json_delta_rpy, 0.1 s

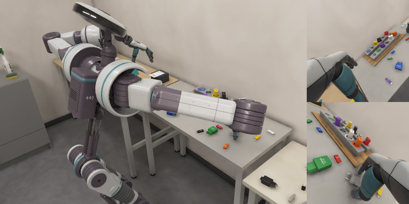R 666 -324 22, 0 0 -100, 91 42 0, 35, tips 21 21 154, 21 99 155, 9 55 92. L 535 397 325, 0 0 -100, -97 26 0, 119, tips 22 14 152, 30 -130 154, 6 -130 154. Base. Camera -432 -1093 1008, 49 72 -50, 79 -61 -9

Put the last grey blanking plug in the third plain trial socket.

{"right": {"position": {"x": -0.2, "y": -0.6, "z": 3.8}, "rotation": {"roll": 2.6, "pitch": 1.4, "yaw": 0.0}, "grip": 0.28, "index": {"index_x": -0.1, "index_y": -3.0, "index_z": 1.0}}}
